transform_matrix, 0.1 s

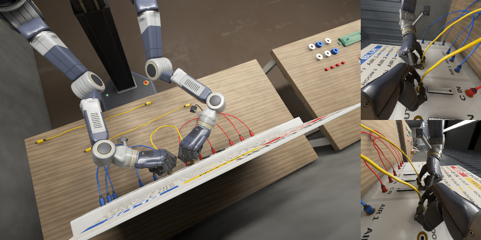R 743 66 222, 76 32 -57, -14 93 34, 2, tips 20 34 107, 19 58 108, 6 45 63, -10 44 56, -22 42 51. L 740 149 221, 77 -21 -60, -1 94 -34, 3, tips 19 -34 107, 19 -58 108, 6 -45 63, -10 -44 56, -22 -42 50. Base. Camera 742 43 868, -24 20 -95, 39 92 9
right matrix: -0.638 -0.139 0.758 0.743 0.176 0.931 0.319 0.066 -0.750 0.337 -0.569 0.222; gripper: 0.002; thumb: 0.020 0.034 0.107; index: 0.019 0.058 0.108; middle: 0.006 0.045 0.063; ring: -0.010 0.044 0.056; little: -0.022 0.042 0.051
left matrix: -0.640 -0.010 0.768 0.740 -0.270 0.939 -0.212 0.149 -0.720 -0.343 -0.604 0.221; gripper: 0.003; thumb: 0.019 -0.034 0.107; index: 0.019 -0.058 0.108; middle: 0.006 -0.045 0.063; ring: -0.010 -0.044 0.056; little: -0.022 -0.042 0.050
base: 0.000 0.000 0.000

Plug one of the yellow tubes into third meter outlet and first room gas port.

right matrix: -0.636 -0.136 0.759 0.745 0.179 0.931 0.317 0.065 -0.750 0.338 -0.568 0.222; gripper: 0.001; thumb: 0.020 0.033 0.107; index: 0.019 0.058 0.109; middle: 0.006 0.045 0.062; ring: -0.010 0.044 0.055; little: -0.021 0.042 0.051
left matrix: -0.639 -0.014 0.769 0.742 -0.273 0.939 -0.209 0.150 -0.719 -0.343 -0.604 0.220; gripper: 0.000; thumb: 0.019 -0.033 0.107; index: 0.019 -0.059 0.108; little: -0.022 -0.042 0.051
